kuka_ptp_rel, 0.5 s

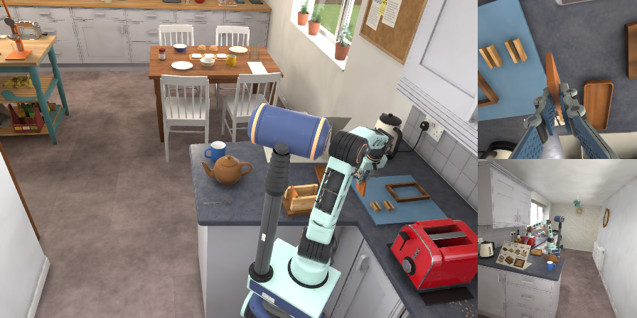R joints -14 8 -21 107 13 50 -58, 524 -9 1075, 29 9 -95, -69 71 -14, 9. Torso joints 332. Base. Camera -787 -167 2020, 69 42 -59, 56 -82 7

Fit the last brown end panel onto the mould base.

PTP_REL {A1 -8.23, A2 -10.39, A3 7.07, A4 7.81, A5 -2.85, A6 1.64, A7 14.87}
GRIP(0.0)
